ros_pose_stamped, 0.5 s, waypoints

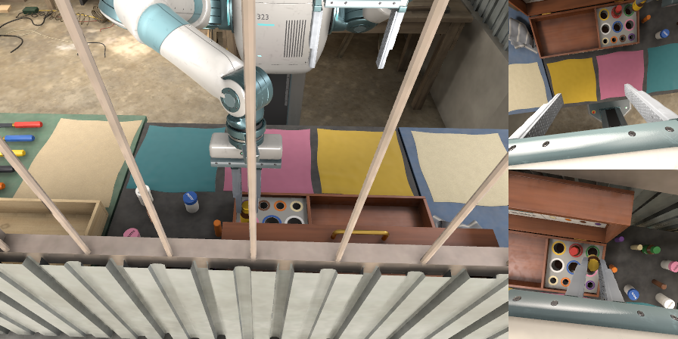R 736 -78 173, 20 0 -98, -1 -100 0, 22. L 509 119 375, 0 0 -100, 0 -100 0, 128. Base. Camera 1144 -45 784, -64 -3 -77, -3 100 -1
right_pose: {position: {x: 0.7358, y: -0.0780, z: 0.1732}, orientation: {x: 0.995, y: -0.003, z: 0.103, w: 0.001}}
right_gripper: {position: 0.0220}
left_pose: {position: {x: 0.5092, y: 0.1194, z: 0.3749}, orientation: {x: -1.000, y: 0.000, z: 0.001, w: 0.000}}
left_gripper: {position: 0.1280}
base: {forward: 0.0000, left: 0.0000, turn_left: 0.000}

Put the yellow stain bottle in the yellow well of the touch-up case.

right_pose: {position: {x: 0.7505, y: 0.0340, z: 0.1401}, orientation: {x: 0.994, y: -0.004, z: 0.106, w: 0.002}}
right_gripper: {position: 0.0198}
left_pose: {position: {x: 0.5091, y: 0.1201, z: 0.3748}, orientation: {x: -1.000, y: 0.000, z: 0.000, w: 0.000}}
base: {forward: -0.0004, left: -0.0003, turn_left: 0.000}
